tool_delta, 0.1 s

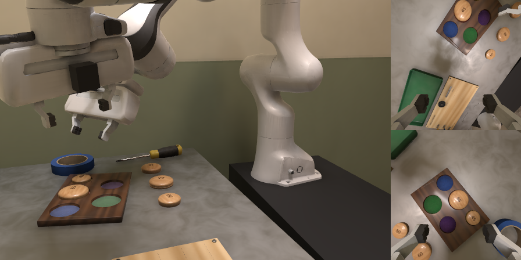R -239 196 727, -29 84 -45, -84 0 54, 80. L -186 104 514, 0 98 18, 72 -12 68, 80. Camera 343, 0 26 97, 100 0 0

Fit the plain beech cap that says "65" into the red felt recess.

done
